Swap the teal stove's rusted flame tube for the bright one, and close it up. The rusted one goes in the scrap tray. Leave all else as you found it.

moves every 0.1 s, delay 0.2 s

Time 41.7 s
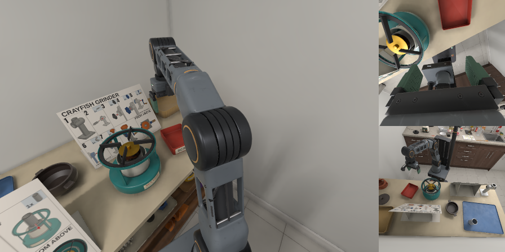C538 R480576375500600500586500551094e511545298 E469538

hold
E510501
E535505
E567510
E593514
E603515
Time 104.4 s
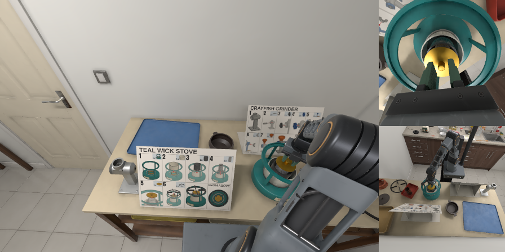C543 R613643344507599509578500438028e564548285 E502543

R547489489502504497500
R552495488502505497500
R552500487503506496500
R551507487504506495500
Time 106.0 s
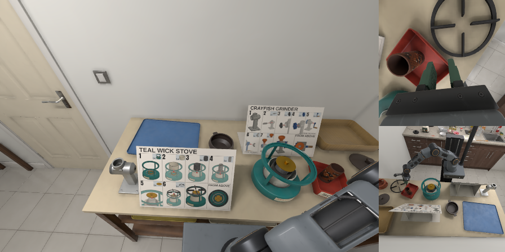C543 R694661321535591520552499414028e604577283 E502543

R537517489502503497500
R525514493501502498500
R515511496
R507506498501501499500
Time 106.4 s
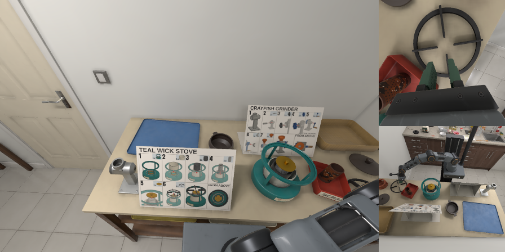C543 R712669315541589521546500411028e614596281 E502543

R501503500
R499501501
R500501501
hold
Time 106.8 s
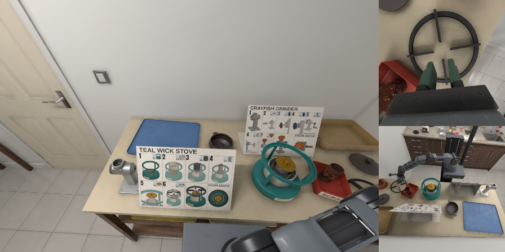C543 R714672314542588521545500411028e616603281 E502543

hold
hold
R500506500
R500514500
R500521500
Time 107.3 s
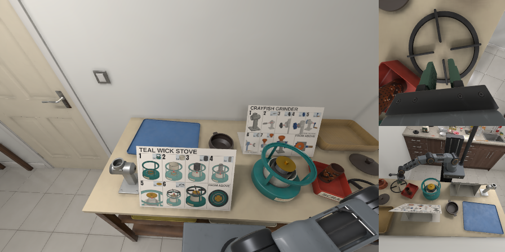C543 R715672315542588521545500411028e616603281 E502543

R500524500
R500522500
R500517500500500499472
R500512500
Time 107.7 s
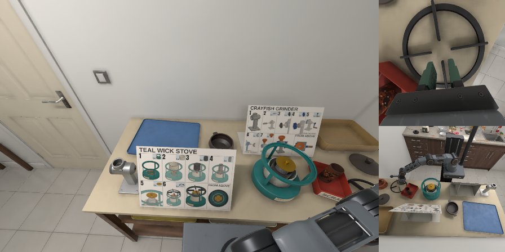C543 R715680315542588521545500411028e617609281 E502543

R500510500
R501505500
R500502500
hold
